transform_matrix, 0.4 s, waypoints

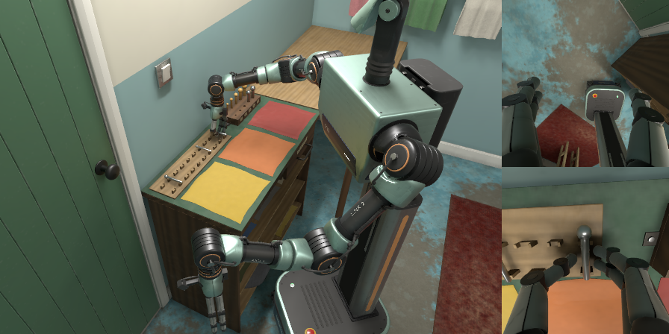R 377 -616 833, 0 0 -100, -65 -76 0, 24, tips 0 -21 145, 12 20 147, -12 20 147. L 545 237 894, 0 0 -100, 0 -100 0, 126, tips 0 75 145, 12 -74 147, -12 -74 147. Base. Camera 581 764 1828, -19 -73 -66, -97 24 1
right matrix: 0.761 -0.649 -0.003 0.377 -0.649 -0.761 0.001 -0.616 -0.003 0.001 -1.000 0.833; gripper: 0.024; thumb: 0.000 -0.021 0.145; index: 0.012 0.020 0.147; middle: -0.012 0.020 0.147
left matrix: 1.000 0.000 0.000 0.545 0.000 -1.000 0.002 0.237 0.000 -0.002 -1.000 0.894; gripper: 0.126; thumb: 0.000 0.075 0.145; index: 0.012 -0.074 0.147; middle: -0.012 -0.074 0.147
base: 0.000 0.000 0.000

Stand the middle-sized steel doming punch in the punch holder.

right matrix: 0.761 -0.649 -0.002 0.377 -0.649 -0.761 -0.001 -0.616 -0.001 0.002 -1.000 0.831; gripper: 0.016; thumb: 0.000 -0.016 0.145; index: 0.012 0.015 0.147; middle: -0.012 0.015 0.147
left matrix: 1.000 0.000 0.001 0.545 0.000 -1.000 0.001 0.237 0.001 -0.001 -1.000 0.894
